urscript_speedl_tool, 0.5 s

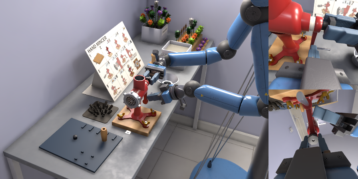R 75 743 1194, -42 0 -91, 91 -1 -42, 34. L 90 819 1162, -77 50 40, 47 0 89, 0. Base. Camera 901, 1 55 83, 100 -1 0

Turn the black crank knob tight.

speedl(in_tool([-0.001, 0.000, 0.002, 0.00, -0.01, 2.07]), a=5) # right
rq_move(187) # right
speedl(in_tool([0.000, 0.000, 0.000, 0.00, 0.00, 0.00]), a=5) # left
rq_move(254) # left
set_base([0.000, 0.000, 0.000])
